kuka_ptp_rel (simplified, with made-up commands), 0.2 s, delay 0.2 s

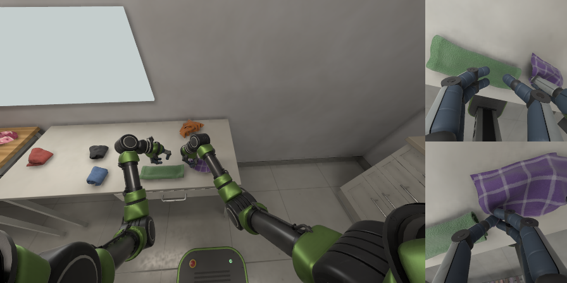R joints -27 29 76 29 -77 133, 594 101 853, 0 -1 -100, -26 -96 0, 0, tips 0 -6 145, 12 5 147, -12 6 146. L joints 15 16 104 50 -102 108, 588 247 923, 20 -10 -97, 27 -95 15, 22, tips 0 20 146, 12 -19 146, -12 -18 146. Torso joints 597. Base. Head -3 49. Camera 113 -2 1600, 66 -3 -75, -5 -100 0

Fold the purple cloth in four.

R: PTP_REL {A1 1.17, A2 -1.48, A3 4.10, A4 1.71, A5 -1.16, A6 0.01}
R: GRIP(0.4)
L: GRIP(22.4)
